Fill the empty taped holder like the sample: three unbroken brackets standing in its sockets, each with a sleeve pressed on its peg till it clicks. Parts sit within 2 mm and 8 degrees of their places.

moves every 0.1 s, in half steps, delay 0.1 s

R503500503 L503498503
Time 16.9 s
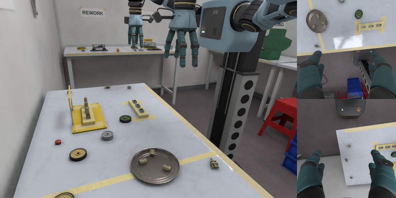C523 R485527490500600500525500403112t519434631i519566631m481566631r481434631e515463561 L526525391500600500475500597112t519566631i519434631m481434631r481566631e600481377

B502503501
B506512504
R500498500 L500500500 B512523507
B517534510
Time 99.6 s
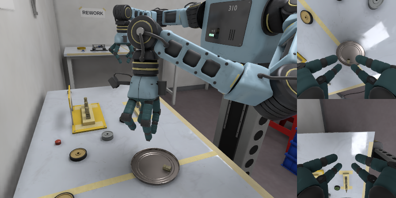C523 R470547485500600500594500535034t519475610i519525610m481520631r481481631e518496545 L504564342508598484536512593034t519525610i519475609m481481631r481519631e573528332

L537552484510510475500e507478481
L519536492505504488500e501484489
hold
L504508499
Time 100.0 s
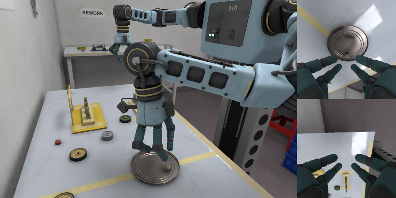C523 R470547485500600500594500535034t519475610i519525610m481520631r481481631e518496545 L511572339522597490542500591034t519525610i519475609m481481631r481519631e574525329

hold
hold
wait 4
L501500502
hold
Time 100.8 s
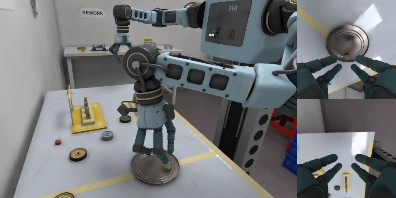C523 R470547485500600500594500535034t519475610i519525610m481520631r481481631e518496545 L511573339522597490542500591034t519525610i519475609m481481631r481519631e574525329

hold
hold
L503514500e499496498
L503530500e497494497
L503540500e499498498
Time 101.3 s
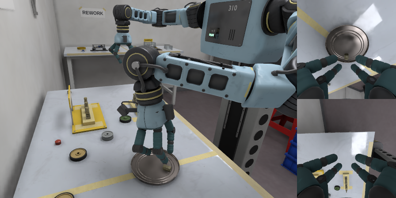C523 R470547485500600500594500535034t519475610i519525610m481520631r481481631e518496545 L511574339522597490542500591034t519525610i519475609m481481631r481519631e574524329

L503536500
R503498500 L503530500
L503522500
L501514502
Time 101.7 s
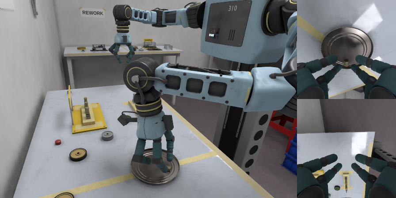C523 R470547485500600500594500535034t519475610i519525610m481520631r481481631e518496545 L511581339522597490542500591034t519525610i519475609m481481631r481519631e574525329

L500508500
hold
L502502499
Lm500499500
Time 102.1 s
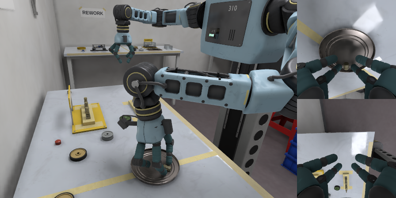C523 R470547485500600500594500535034t519475610i519525610m481520631r481481631e518496545 L511582339522597490542500591034t519525610i519475609m481481631r481519631e574526329

hold
Lm500498501
hold
L503498500m500497501
L503496500
Lm500497501
Lm500499500
Lm500501500
Lm500502499
hold
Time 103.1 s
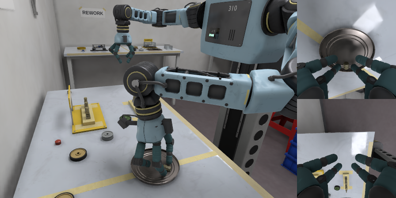C523 R470547485500600500594500535034t519475610i519525610m481520631r481481631e518496545 L511582339522597490542500591034t519525610i519475609m481481631r481518631e574526329

Lm500504500r500498501
Lm500502501
Lm500502501
Lm500503500r500497500
Lm500504500r500497500
Lr500497500
Lm500504500r500497500
Lm500504499r500496500
Lm500504499
Lm500505499r500496499
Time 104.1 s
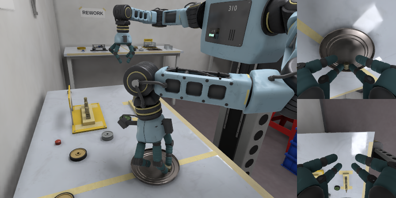C523 R470547485500600500594500535034t519475610i519525610m481520631r481481631e518496545 L511582339522597490542500591034t519525610i519475609m481486632r481513632e574526329

Lr500495499
Lm500505499r500494498
Lm500506498
Lr500494498
L502498499
L501488502
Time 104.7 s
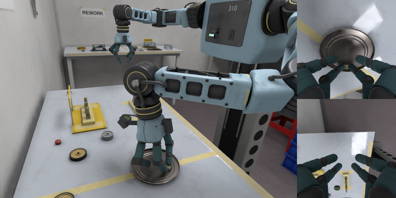C523 R470547485500600500594500535034t519475610i519525610m481520631r481481631e518496545 L511582339522597490542500591034t519525610i519475609m481487632r481513632e574525329

L500474503
L497452508e489480496
L490432519500498503500e481462490
L477412541493492516500e480450486
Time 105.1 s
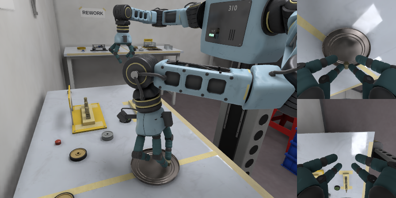C523 R470547485500600500594500535034t519475610i519525610m481520631r481481631e518496545 L510575341521597490542500591034t519525610i519475609m481487632r481513632e573522328

L464402562486484533500e480446486
L456406584480478551500e481458493
L455420601481472564500e479478503
L460436616483470572500e476500515
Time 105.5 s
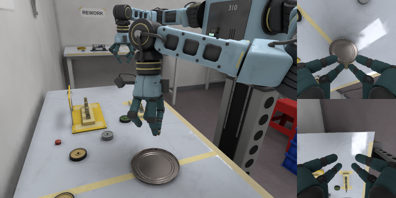C523 R470547485500600500594500535034t519475610i519525610m481520631r481481631e518496545 L502558354496598480527521594034t519525610i519475609m481487632r481513632e569515326

L467450625488468578500e471516527
L480464630491468582500
L492478633495472583500
L505490632500474584500
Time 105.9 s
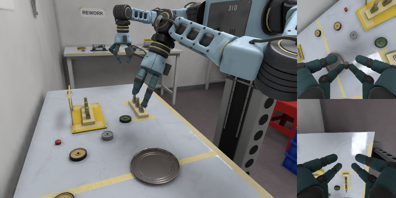C523 R470547485500600500594500535034t519475610i519525610m481520631r481481631e518496545 L496551377456583468495534594034t519525610i519475609m481487632r481513632e563519333

L512500629506478584500e480576575
L521512624510482583500e500596587
L525522615512486582500e524608593
L526532599512490576500e540600584
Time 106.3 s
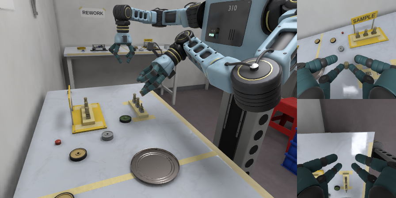C523 R470547485500600500594500535034t519475610i519525610m481520631r481481631e518496545 L497552399424554463469520593034t519525610i519475609m481487632r481513632e562534348

L523540580510494567500e554586572
L516540552507498552500e567574554
L506538529506500535500e576564540
L499534508503502519500e563546525
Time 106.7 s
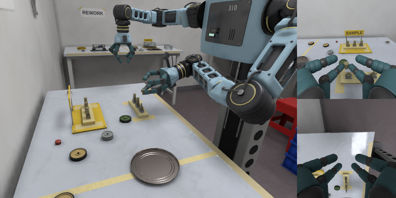C523 R470547485500600500594500535034t519475610i519525610m481520631r481481631e518496544 L500557411411527463462502593034t519525610i519475609m481487632r481513632e572549359

L496528498e543526513
L495520494e524512506
L495514494e514506504
hold
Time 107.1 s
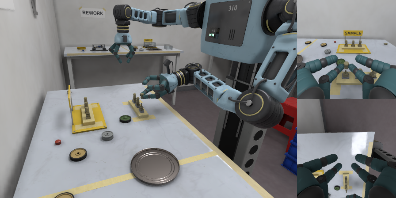C523 R470547485500600500594500535034t519475610i519525610m481520631r481481631e518496544 L498561411410524464463500593034t519525610i519475609m481487632r481513632e578552361

hold
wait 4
L503500497
hold
hold
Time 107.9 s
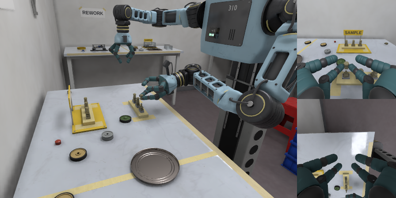C523 R470547485500600500594500535034t519475610i519525610m481520631r481481631e518496545 L498562411410524464463500593034t519525610i519475609m481487632r481513632e579552361

hold
L504508499e510506505
L504516499498500501500e519510507
L504518499e522512510
L504514499e521510509
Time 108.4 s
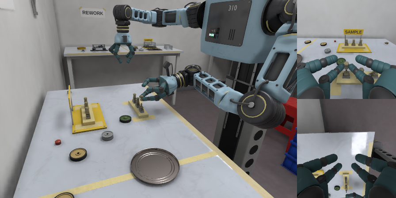C523 R470547485500600500594500535034t519475610i519525610m481520631r481481631e518496545 L499564411410524464463501593034t519525610i519475609m481487632r481513632e582554362

L502510499e514508507
L500508497e510504505
L499506498e507504505
L499504498
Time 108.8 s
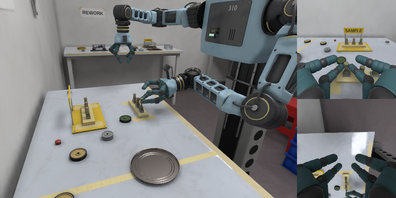C523 R470547485500600500594500535034t519475610i519525610m481520631r481481631e518496544 L498566410410524464463501593034t519525610i519475609m481487632r481513632e584555363

L500504497
hold
hold
hold
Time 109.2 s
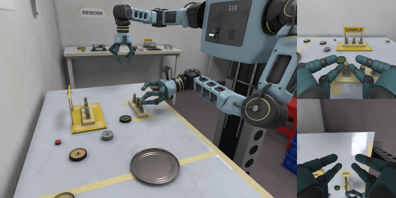C523 R470547485500600500594500535034t519475610i519525610m481520631r481481631e518496544 L498567410410524464463501593034t519525610i519475609m481487632r481513632e584555363

hold
L503502500e508504506
L503506500e512506508
L503510500e515506511
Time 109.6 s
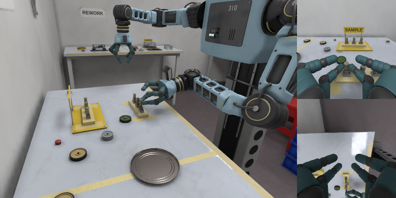C523 R470547485500600500594500535034t519475610i519525610m481520631r481481631e518496544 L498567410410524464463501593034t519525610i519475609m481487632r481513632e585556363

L503512500e515506508
L504512499e515506508
L504510499e512506508
Le508504506
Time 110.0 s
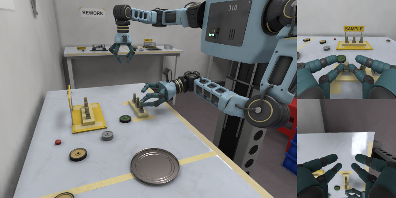C523 R470547485500600500594500535034t519475610i519525610m481520631r481481631e518496544 L498569410410524464463501593034t519525610i519475609m481487632r481513632e588557365

L502502499
hold
hold
hold
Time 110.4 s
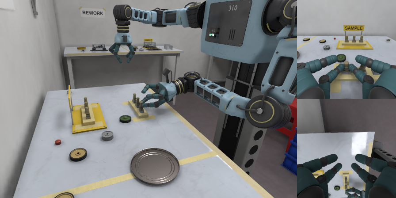C523 R470547485500600500594500535034t519475610i519525610m481520631r481481631e518496544 L498569410410524464463501593034t519525610i519475609m481487632r481512632e588557365

Lm500498499r500502499
hold
hold
L502500499m500496500r500504500
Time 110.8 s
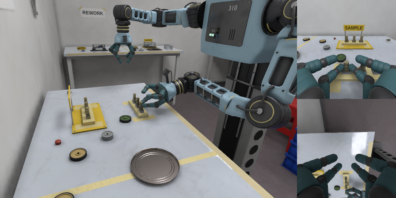C523 R470547485500600500594500535034t519475610i519525610m481520631r481481631e518496544 L498570410410524464463501593034t519525610i519475609m481486631r481514631e588557365

Lm500496500r500504500
Lm500496500r500504500
Lm500497500r500504500
hold
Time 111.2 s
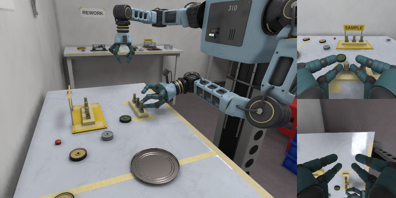C523 R470547485500600500594500535034t519475610i519525610m481520631r481481631e518496544 L498570410410524464463501593034t519525610i519475609m481482631r481517631e588557365

hold
L502484499m500499500e509504508
L503472497e517506514
L505466493
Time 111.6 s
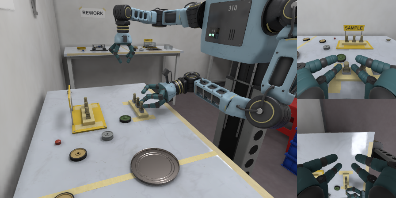C523 R470547485500600500594500535034t519475610i519525610m481520631r481481631e518496544 L498568410410524464463501593034t519525610i519475609m481481631r481520631e590557366

L508472488
L513482478498498501500
L515492471
L513500478
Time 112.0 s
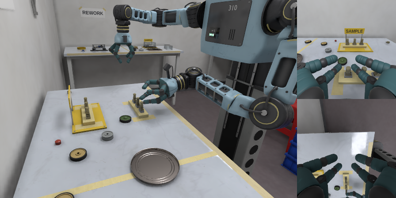C523 R470547485500600500594500535034t519475610i519525610m481520631r481481631e518496544 L499564408410524464463501593034t519525610i519475609m481480631r481520631e592557364

L508506488
L505510496
L502512499
L503514500
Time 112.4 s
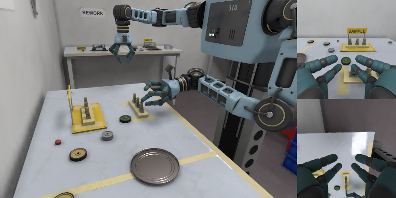C523 R470547485500600500594500535034t519475610i519525610m481520631r481481631e518496544 L500565406410523463462501593034t519525610i519475609m481480631r481520631e593557363

L504520499
L504526499
L503532497
L502532499
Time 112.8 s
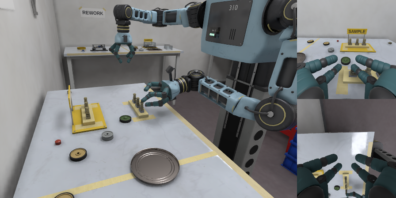C523 R471547485500600500594500535034t519475610i519525610m481520631r481481631e518496544 L501566406410521463462499593034t519525610i519475609m481480631r481519631e594557363

hold
hold
L503530497r500501500
hold
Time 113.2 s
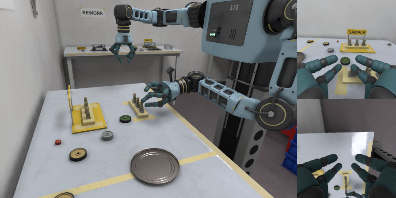C523 R471547485500600500594500535034t519475610i519525610m481520631r481481631e518496544 L500566406409520463462498592034t519525610i519475609m481480631r481518630e594557364

L503526497
L503512497498500494500
L502496499500500500500
L502486499498500501500
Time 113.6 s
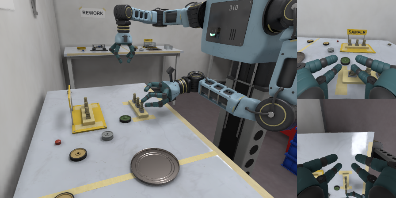C523 R470547485500600500594500535034t519475610i519525610m481520631r481481631e518496544 L501566406409520463462497592034t519525610i519475609m481480631r481519630e594558364

L503476503e492498499
L511476517
L520482530499500498500
L518492527
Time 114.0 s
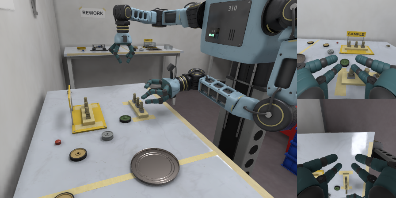C523 R470547485500600500594500535034t519475610i519525610m481520631r481481631e518496545 L502562408409520463462498592034t519525610i519475609m481480631r481519630e593558365

hold
hold
hold
L504500499
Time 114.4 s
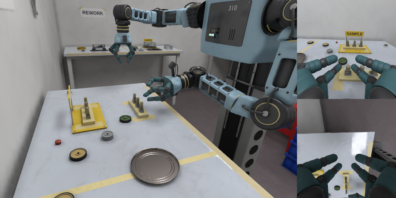C523 R470547485500600500594500535034t519475610i519525610m481520631r481481631e518496544 L503562410409520463462498592034t519525610i519475609m481480631r481519630e593558366

L505500503t500508507i500488510m500493495r500507495
L514498517500500497500t500517517i500480521m500470500r500530501
L521496534502502496500t500532520i500465520m500459500r500541501
L533492554500502494500t500533514i500467513m500460501r500540502
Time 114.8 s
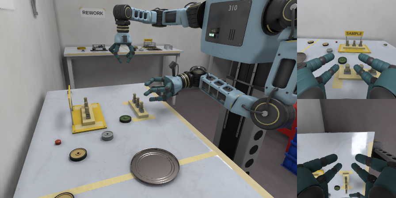C523 R470547485500600500594500535034t519475610i519525610m481520631r481481631e518496544 L504562413410521463462499592069t519542625i519457627m481460631r481540631e594559368

L537490565t500524506m500474500
L538488563500500497500r500513499e496504548
L533490554500500497500
L525492542500500497500t500501500
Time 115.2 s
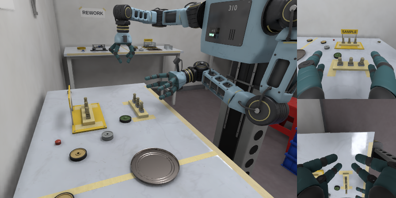C523 R470547485500600500594500535034t519475610i519525610m481520631r481481631e518496544 L511560424410524463462500593112t519566631i519434631m481434631r481566631e594560377

L517496530
L511498517
hold
hold
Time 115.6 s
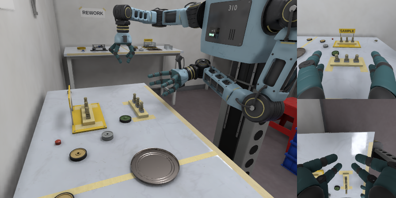C523 R470547485500600500594500535034t519475610i519525610m481520631r481481631e518496544 L513560428410524463462500593112t519566631i519434631m481434631r481566631e594560380

hold
hold
hold
hold
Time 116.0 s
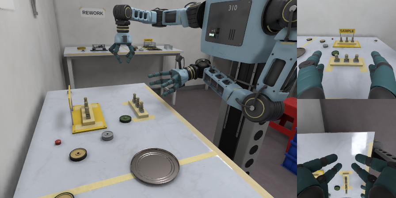C523 R470547485500600500594500535034t519475610i519525610m481520631r481481631e518496544 L513560428410524464462500593112t519566631i519434631m481434631r481566631e594560380

hold
hold
hold
